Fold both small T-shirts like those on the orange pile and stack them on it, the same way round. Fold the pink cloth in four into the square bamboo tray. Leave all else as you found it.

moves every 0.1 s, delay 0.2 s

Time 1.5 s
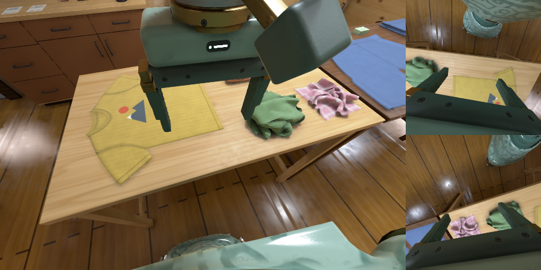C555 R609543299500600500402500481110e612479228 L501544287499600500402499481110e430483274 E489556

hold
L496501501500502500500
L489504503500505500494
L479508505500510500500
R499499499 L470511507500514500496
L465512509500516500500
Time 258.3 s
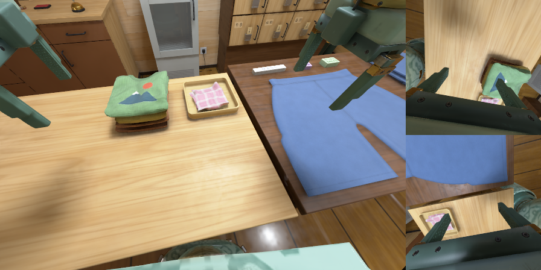C555 R556547314500600502521502402108e618516282 L434545300500600502479498598109e376507258 E495555

L500499499
hold
hold
hold
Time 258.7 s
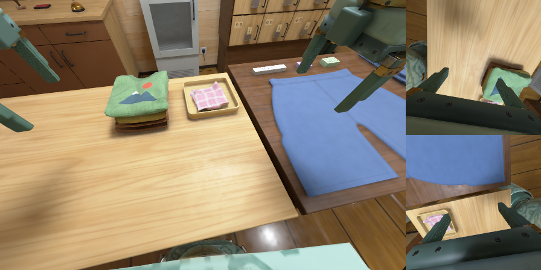C555 R557547312500600500521500402108e619514280 L430545299501600500479500598109e375508256 E495555

hold
hold
hold
hold
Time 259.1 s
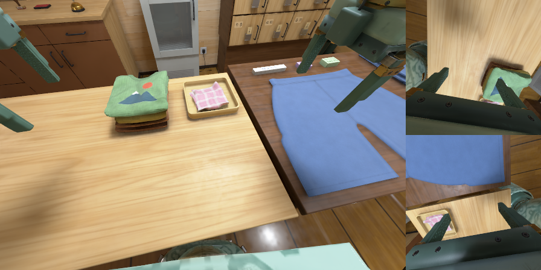C555 R557547313500600500521500402108e619514280 L430545299500600500479500598109e375507256 E495555

hold
hold
hold
hold
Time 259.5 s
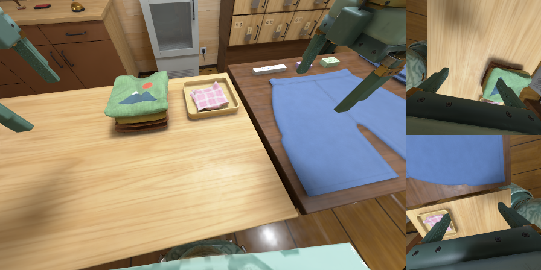C555 R557547313500600500521500402108e619514280 L430545299500600500479500598109e375507256 E495555

done
